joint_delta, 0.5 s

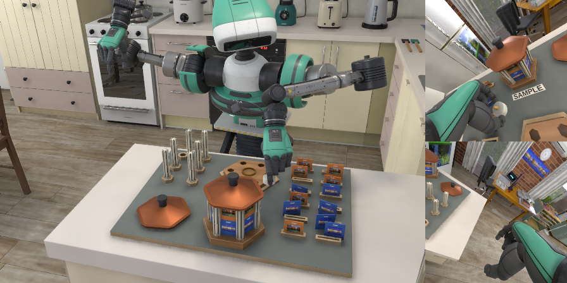R joints 143 81 -79 114 -83 104 -146, 399 -336 287, -1 0 -100, 100 0 -1, 40, tips 15 9 124, 15 85 125, 6 44 74, -10 40 66, -21 39 60. L joints -38 122 58 110 75 -76 76, 561 268 98, 0 1 -100, -91 -41 0, 17, tips 15 -24 124, 15 -68 126, 6 -45 64, -10 -41 58, -22 -41 52. Torso joints 185. Base. Camera 1479 558 718, -79 -40 -47, -43 90 -3

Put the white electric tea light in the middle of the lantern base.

R499501499501499498500501t500500500i500500500m500500500r500500500l500500500 L515548522667513429692485t501491498i501508498m500500500r500500500l500500500 T501 B500500500
